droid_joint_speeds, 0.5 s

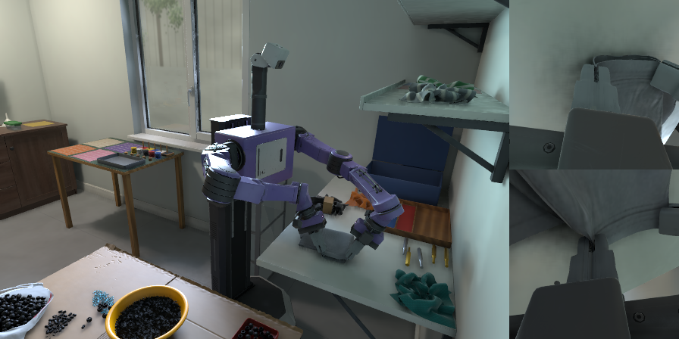R joints 99 45 64 130 -106 -79 8, 446 -101 34, 47 9 -88, 81 34 47, 4. L joints 81 -9 90 31 -33 -112 5, 540 -69 36, -38 -23 -89, -86 -26 44, 2. Torso joints 692. Base. Camera 887 -968 651, -62 71 -33, 75 67 2

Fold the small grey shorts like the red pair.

[0.00, 0.00, 0.00, 0.00, 0.00, 0.00, 0.00, 1.00, 0.00, 0.01, 0.00, 0.02, 0.00, 0.01, 0.00, 1.00, 0.000, 0.000, 0.000, 0.000]
